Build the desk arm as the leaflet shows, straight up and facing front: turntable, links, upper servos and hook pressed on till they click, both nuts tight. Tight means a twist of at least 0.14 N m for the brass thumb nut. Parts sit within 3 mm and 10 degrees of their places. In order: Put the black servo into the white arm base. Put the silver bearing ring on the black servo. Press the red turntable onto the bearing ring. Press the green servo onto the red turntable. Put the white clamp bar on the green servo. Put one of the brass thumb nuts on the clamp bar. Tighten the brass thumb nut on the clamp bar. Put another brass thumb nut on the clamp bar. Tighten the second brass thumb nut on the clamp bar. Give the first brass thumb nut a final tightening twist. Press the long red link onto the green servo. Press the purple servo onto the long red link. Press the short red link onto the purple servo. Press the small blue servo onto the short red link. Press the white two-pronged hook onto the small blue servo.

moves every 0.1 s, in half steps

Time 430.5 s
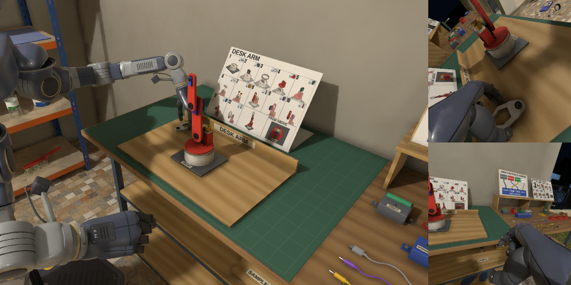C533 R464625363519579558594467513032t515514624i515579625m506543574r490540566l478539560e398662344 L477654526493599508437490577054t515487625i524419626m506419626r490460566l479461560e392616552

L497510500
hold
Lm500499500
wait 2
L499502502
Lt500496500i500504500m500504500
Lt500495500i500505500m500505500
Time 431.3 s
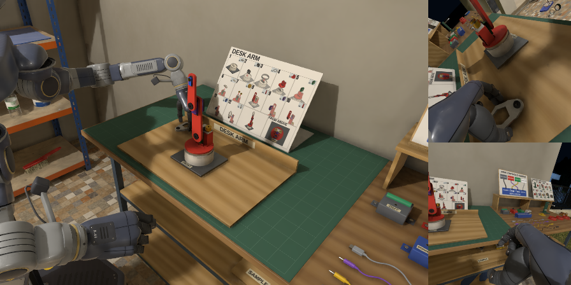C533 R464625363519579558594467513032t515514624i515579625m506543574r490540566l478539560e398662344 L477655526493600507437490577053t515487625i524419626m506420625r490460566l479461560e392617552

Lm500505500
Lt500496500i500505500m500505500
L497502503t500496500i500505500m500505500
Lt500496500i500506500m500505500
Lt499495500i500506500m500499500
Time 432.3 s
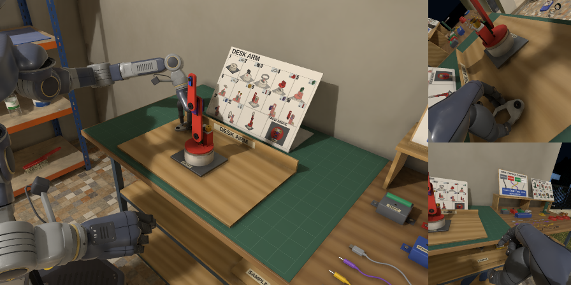C533 R464625363519579558594467513032t515514624i515579625m506543574r490540566l478539560e398662344 L477655527493599508437490577037t515479625i524429626m506426626r490460566l479461560e392617552

Lt500492498i499506498m500503499r500500499l500500499
Lt500487497i499509498m500506498r500500497l500500498
Lt501484496i499509498m500507498l501500497
Lr500500497
Lm499505499r500500497l501499497
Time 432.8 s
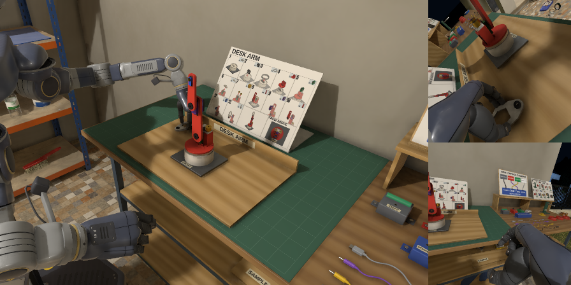C533 R464625363519579558594467513032t515514624i515579625m506543574r490540566l478539560e398662344 L477655527493599508437490577036t515479625i524430626m507427625r490460562l479461557e392617552

Lt501484497r500500497
hold
Lm500505499r500500497l500500498
L499498502
L499492502
L498486499r500499498l500499498e503488503
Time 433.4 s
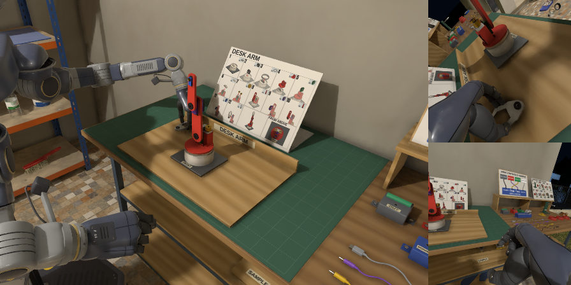C533 R464625363519579558594467513032t515514624i515579625m506543574r490540566l478539560e398662344 L477655527493599508437490577035t514479625i524430626m506427625r491460558l479460553e392617552

L498484499t502486498i499507499e503486503
L498480499t502488498m500504499
L498480499i499506499r499499499l500499499
L498488499
Lr499498499
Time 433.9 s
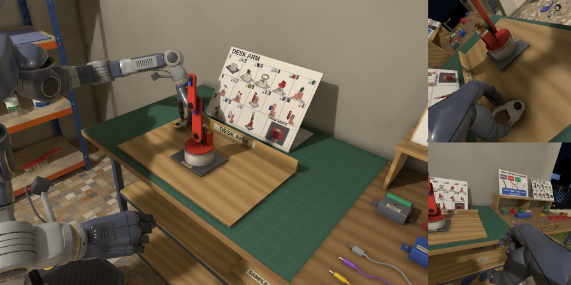C533 R464625363519579558594467513032t515514624i515579625m506543574r490540566l478539560e398662344 L477651527493599508437490577035t515479625i524430626m507427625r490459556l478459551e393614552

L497498500
hold
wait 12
R515492516506490502500 L498476490507500495500
R533482536516480506500 L495450478515500489500t503488497
R550474555523470509500 L494422464521498484500e494454510
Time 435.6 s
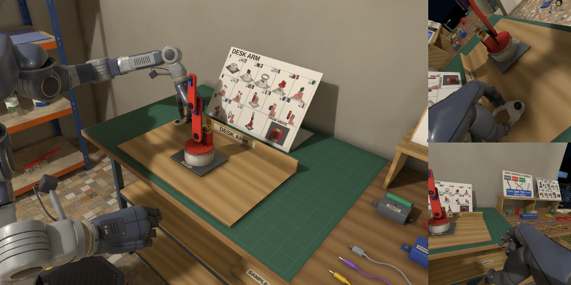C533 R467623368513576563593469519032t515514624i515579625m506543574r490540566l478539560e402661343 L477645525497599513436488576035t515479625i524430626m507427625r490457556l478459551e392611553

R560468572528464513500 L493404455525496479500e497438510
R561464583530462517500 L492396454528496476500e500432506
R558460589529464519500 L491396455528496476500
R553458592527468520500 L492396454528496476500t502486497i499507498
R549460594526472522500 L492398454527498478500t502485497i499508498
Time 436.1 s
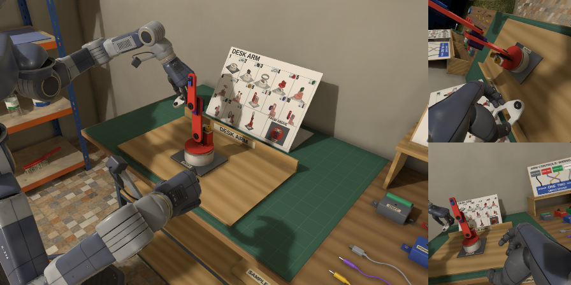C533 R482613391476556579587476543032t515514624i515579625m506543574r490540566l478539560e422650342 L476617513517591539430483569036t516479625i524430626m507427625r490457556l478459551e392593554

R545460596523474522500 L492398454527498478500t502484497i499509498m499505499e535452480
R541458597521476525500 L493398455526498475500e557480470
R534458599518478526500 L493398455526498475500e576498460
R531458600516480524500 L493400455526498475500e574486453
R527458601516480524500 L493400455526498475500e571474445
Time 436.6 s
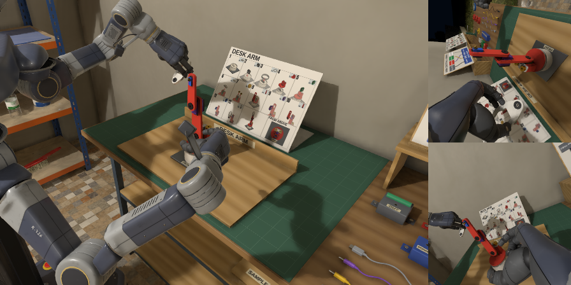C533 R493600419446531578579487560032t515514624i515579625m506543574r490540566l478539560e441639353 L476588501535572560425484564035t516479625i524430626m506427625r490457556l478459551e408585545

R521456602515482526500 L491398455528498474500e566470441
R518456602515484526500 L492400454528498474500e564470434
R515456599512486526500 L491408448526498475500e554466433
R510462587509490523500 L491432427525500474500e545464431
R503468571507492516500 L490462407526500472500t501486497i499507498m500504499e543470424
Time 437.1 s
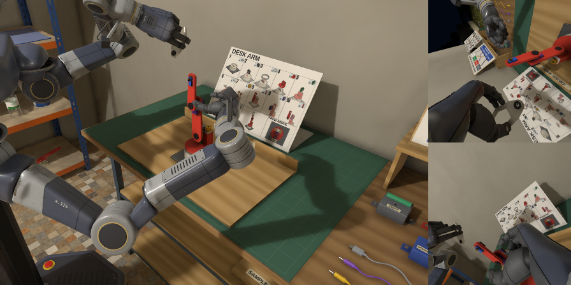C533 R498588446430507571571497571032t515514624i515579625m506543574r490540566l478539560e452628370 L475562487549545575421488560035t516479625i524430626m506427625r490457556l478459551e424576527

R500476550505496512500 L490502397526500472500t500487498i499507499m500503500e540482429
R500484531504498508500 L491536396526502472500t500488498i500506499
R500492516 L493554397526502472500m500503499
L496558405525502474500
R497500500500500500500 L509550434518504481500e524518447
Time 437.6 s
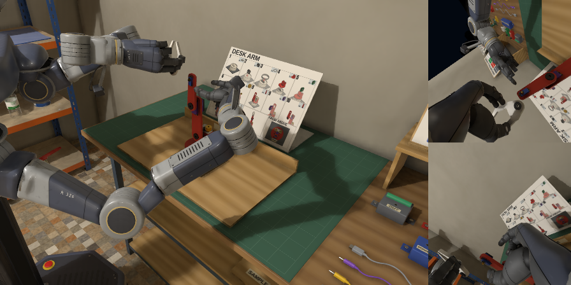C533 R498584454427500569569500573032t515514624i515579625m506543574r490540566l478539560e454625376 L474570459557510581419495558035t515479625i525430626m506427625r490457556l478459551e433572506

L521538466513504488500t502487497i499507498m500504499
L525522498t502488497
L523506517500500497500i499506499
L511500518
hold
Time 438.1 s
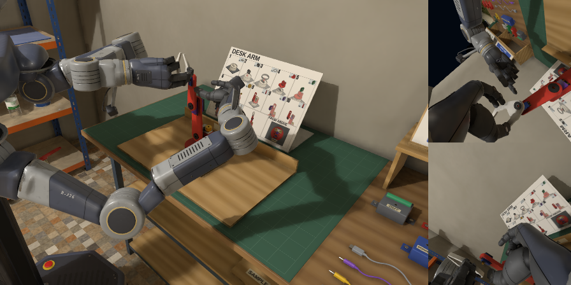C533 R498584454427500568568500573032t515514624i515579625m506543574r490540566l478539560e454625376 L480575457558502581419497558035t515479624i524430626m506427625r490457556l478459551e435576506

hold
hold
R488498508500502500500 L497498500501504498500
R479498516 L499498502501506498500
R483498514497502500500 L504498508
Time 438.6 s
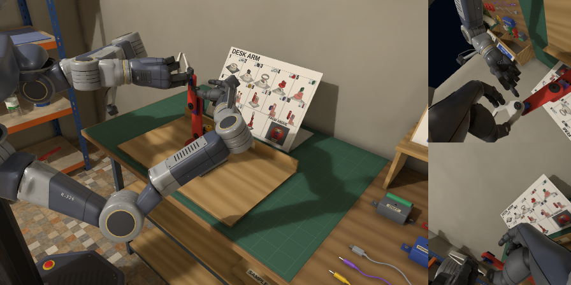C533 R496584456428500569569500572032t515514624i515579625m506543574r490540566l478539560e453627376 L480575457561501580421497561035t515479624i524430626m506427625r490457556l478459551e434576507

L508498512
L509498511
R497500500 L506498508
R485500511 L502500507
R472498524 L499500504t503488498
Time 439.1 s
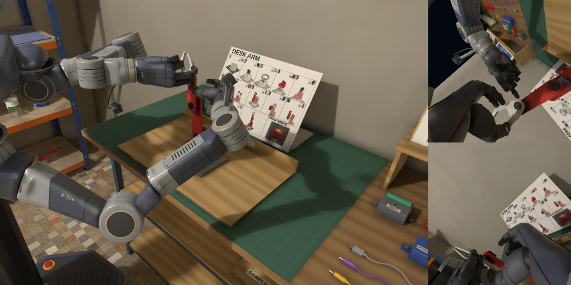C533 R494584458428501570570501572032t515514624i515579625m506543574r490540566l478539560e453628376 L482575460560501580420497561035t515479624i524430626m506427625r490457556l478459551e433577510

R467498530 L499498502
R468498528
R476500522
R481500516
hold
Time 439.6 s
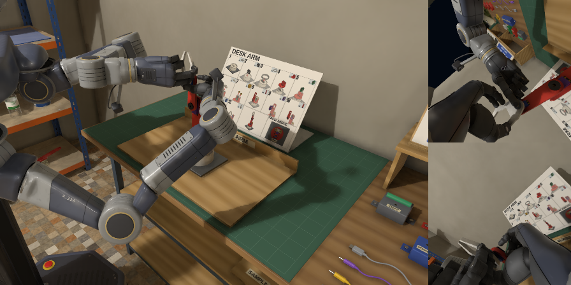C533 R487584464428501570570501572032t515514624i515579625m506543574r490540566l478539560e451632378 L482574460561501580420497561035t516479625i524430626m506427625r490457556l478459551e433577510

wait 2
R497498500
Rt500505500i500496500
R497500500501498498500t500506500i500495500
R499500502500498497500i500495500
R499498502498498499500t500504500i500495500
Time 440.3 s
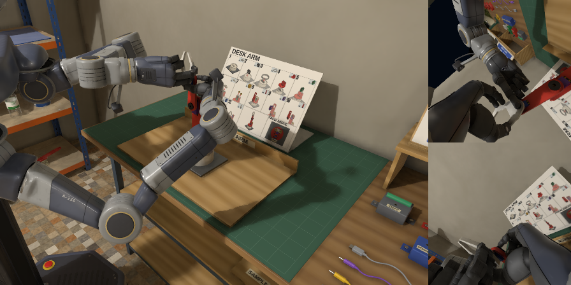C533 R488584464428501569569500572025t515519624i515575625m506543574r490540566l478539560e452632378 L482574460561501580420497561035t516479625i524430626m506427625r490457556l478459551e433577510

Rt500503500i500495500
Rt500503500i500495500
Rt500499500i500498500
Rt501510498i501489497m500500499r500500499l501500499
Rt502526493i503474492m500500497r500500497l501500497
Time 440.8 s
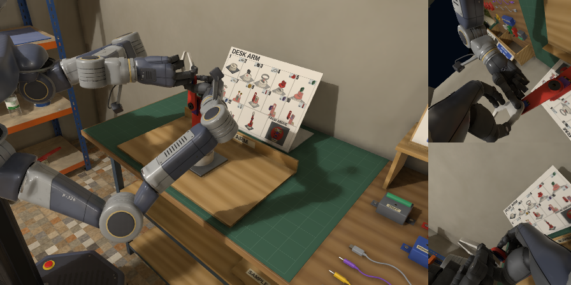C533 R487584464427501569569500573021t515521624i515571625m506543574r490540566l479539560e452631378 L482574460561501580420497561035t516479625i524430626m506427625r490457556l478459551e433577510

Rt504541484i506461483
Rt504543481i507460480m500500497r500500497l501500497
Rt505544480i508459479m500500497r500500497l501500497
Ri507460479m500500497r500500497
Rt504543480m500500497r500500497l500500498 Lt500489498i499507498
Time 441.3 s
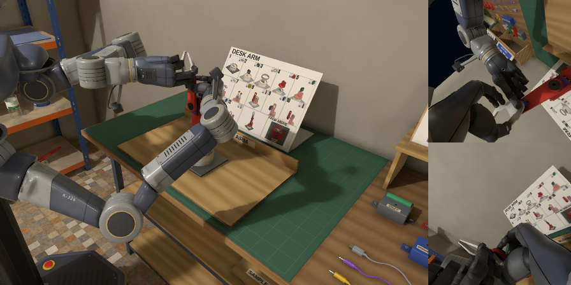C533 R487584464427501569569501573015t516525624i515567624m506543569r490540561l479539555e452631378 L482574460560501580420497560035t517478625i524430626m506427625r490457556l478459551e433577510

Rm500500497r500500497l500500498
Rm500500497l500501498
Rm500500497r500501498l500501498
hold
Rt502525492i504476492 Lt500494499i499504500m500502500
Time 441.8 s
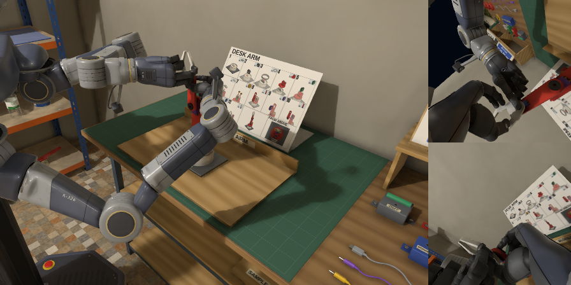C533 R487584464427501569569501573015t516525624i516567625m506543564r491540558l479540552e452631378 L483575460561501580421497561025t517470623i524432625m506429625r490457556l478459551e433577510

Rt500502500i500497500m500500501r500499501l500499501 Lt500507501i500498500m500498500
Rt500499500i500501500 Lt500510501i500496500m500496500
Rt499497500i499502500 Lt500509501i501495500m500495500
Rt500497499i500503499m500500501 Lt500507500i500495500m500495500
Rt500492500i500506500m500500502r500500502l500500501 Lt500509500i500491500m500493500r500501502l500501501
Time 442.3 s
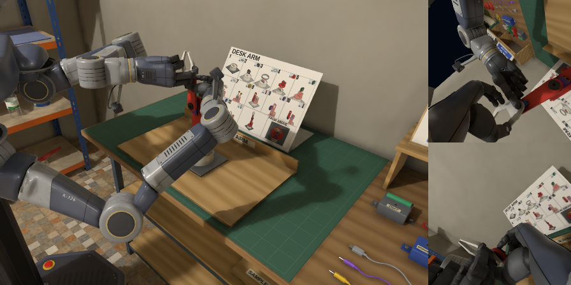C533 R488584464427501569569500573021t516522624i516571625m506543565r491539559l478539553e452631378 L482574460561501580420497561040t517480624i524427625m506424625r490457556l478459551e433577510

Rt499490500i499511500m500500505l500500502 Lt499508500i500491500r500501504l500501503
Rt499493501i499508501m500500506r500501504l500501504 Li500494500m500497500l500501503
Rt499497500i499503500m500500506r500501504l500500503 Lr500501506l501501506
Rr500500503l500500503 Ll500500504
Rt500501500i500499500r499500502 Lt499500500r500500503l500500503
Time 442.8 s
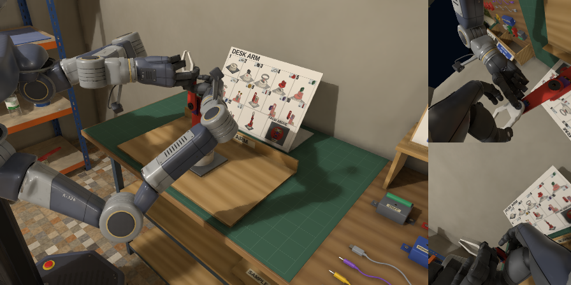C533 R488584464427501569569500573034t515513624i515580625m506543573r491540564l478539557e452631378 L482574460561501580420497561054t516488624i524419625m506419625r490459563l478460557e433577510

Rr499500502l501500502 Lr500500502l500500502
Rm500500501 L496500499r500500502
hold
R501500496r500500501l500500501 L495498496r500500501
R509500489 L494498495l501501501
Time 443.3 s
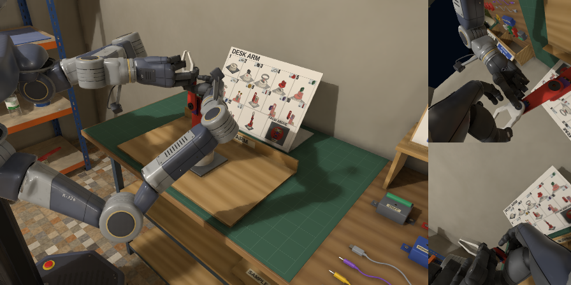C533 R488584464427501569569500573033t515514624i515580625m506543574r490540566l479539559e452631378 L482574459561501580421497561054t515488624i524419625m506419625r490459565l478460559e434577510

R520498480e506484490 L489498488
R527498471 L483498480
R534498463 L478498473
R537496463 L473500470
R527498471 L475500474
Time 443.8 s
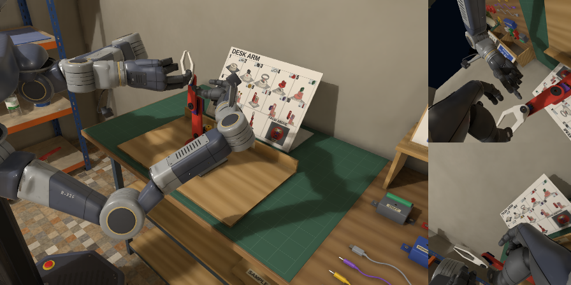C533 R497584455427501569569500573033t515514624i515580625m506543574r490540566l478539560e454626376 L477575453561501579421497561054t515488624i524419625m506419625r490459566l479461560e435576503

R512498486 L488498487
L496498499
hold
hold
hold
hold
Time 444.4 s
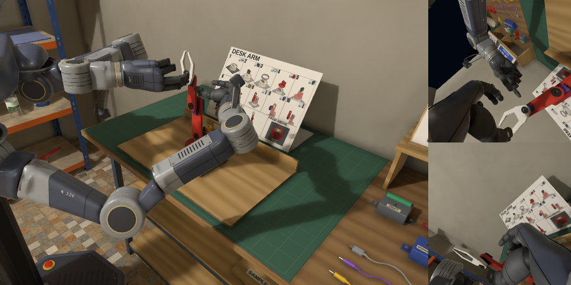C533 R498584454427501569569500573033t515514624i515580625m506543574r490540566l478539560e454624376 L476574452561501580420497561054t515488624i524419625m506419625r490459566l479461560e436575501

Le508526496
Le519562490
Le521580484
L497500500501500498500e515574479
Le511572475
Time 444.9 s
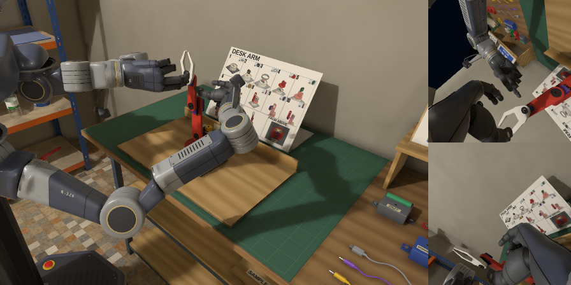C533 R498584454427501569569500573033t515514624i515580625m506543574r490540566l478539560e454625376 L476575452561502579421497561054t515488624i524419625m506419625r490459566l479461560e440590498

Re503498503 L497498500e509578471
Le503576469
Le498574462
Le494574458
Le489570457
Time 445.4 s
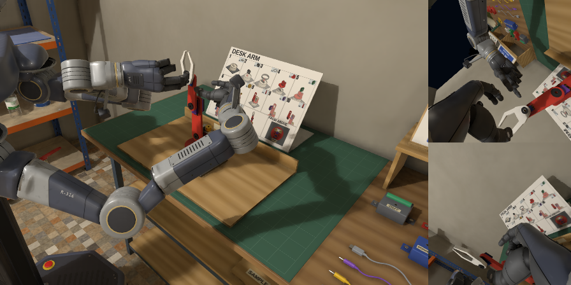C533 R498584454427501569569500573033t515514624i515580625m506543574r490540566l478539560e454625376 L476574452561501579421497561054t515488624i524419625m506419625r490459566l479461560e440611487

Le485564456
Le480562452
Le477560449
Le473556445
Le468552444
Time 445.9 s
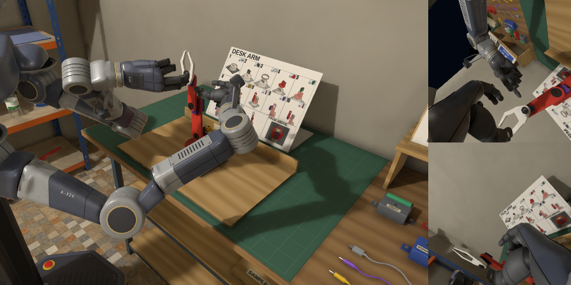C533 R498584454427501569569500573033t515514624i515580625m506543574r490540566l478539560e454625376 L476574452561501579421497561054t515488624i524419625m506419625r490459566l479461560e435627473

Le464546443
Le461542444
Le458536444
Le456532444
Le454526443
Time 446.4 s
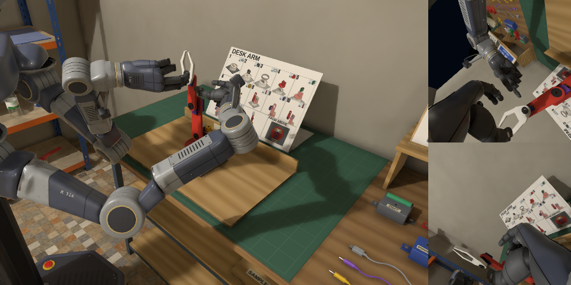C533 R498584454427501569569500573033t515514624i515580625m506543574r490540566l478539560e454624376 L476574452561501579421497561054t515488624i524419625m506419625r490459566l479461560e424638457

Le453522444
Le450516445
Le449512446
R498498499t500496500i500504500 L494498500t500504500i500496500m500496500e450506450
R503498490t500488500i500513500 L485498496t500513500i500487500m500487500e465504467
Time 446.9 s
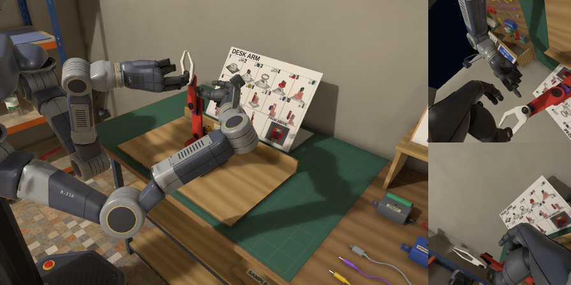C533 R498584454427501569569500573034t515513624i515580625m506543574r490540566l478539560e454624376 L476574452561501579421497561056t515488624i524418625m506418625r490459566l479461560e410642441

R511498481t500486500i500514500 L472500490
R521500466 L457500482m500492500
R529500454 L444500476
R528498448 L440498472
R526498451 L441498474
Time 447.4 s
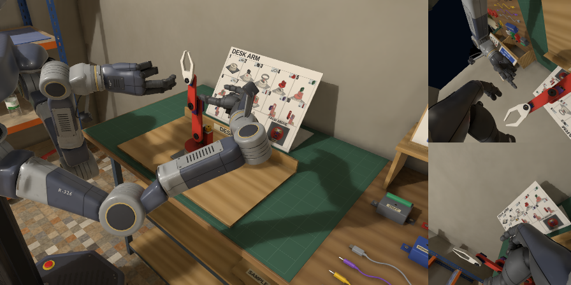C533 R505584443427501569569500573055t515499624i515594625m506543574r490540566l478539560e456619373 L465575446561501579421497561080t515501624i524406625m506406625r490459566l479461560e404643437

R522498461 L452498480
R516500475 L466500487
R506500490 L481498494
R498498499 L493498499
hold
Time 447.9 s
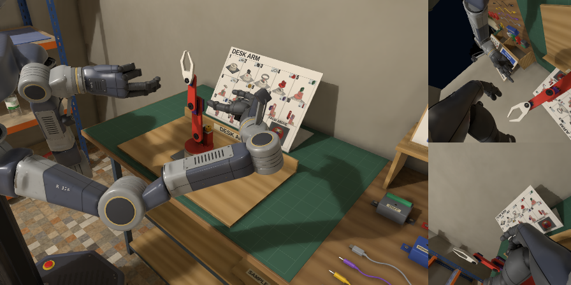C533 R509584436427501569569500573055t515499624i515594625m506543574r490540566l478539560e457614372 L457574442561501579421497561080t515501624i524406625m506406625r490459566l479461560e402643435

hold
hold
hold
L497500503
L496500505
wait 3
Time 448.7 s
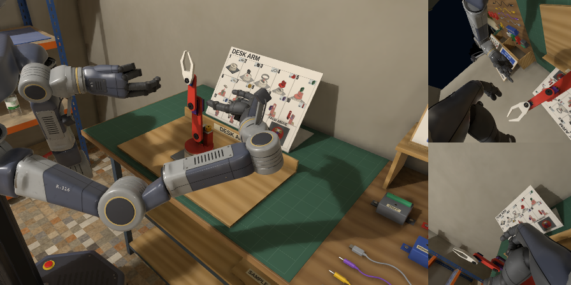C533 R509584436427501569569500573055t515499624i515594625m506543574r490540566l478539560e457614372 L457575442561501579421497561080t515501624i524406625m506406625r490459566l479461560e402643435

hold
hold
hold
hold
hold
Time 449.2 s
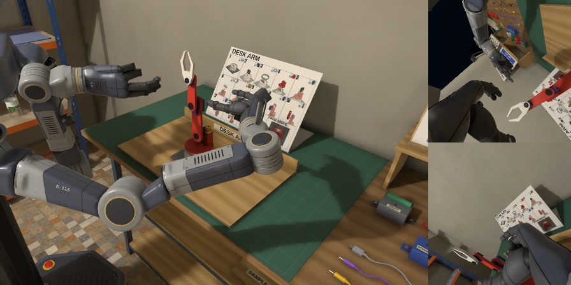C533 R509584436427501569569500573055t515499624i515594625m506543574r490540566l478539560e457614372 L457575442561501579421497561080t515501624i524406625m506406625r490459566l479461560e402643435

done
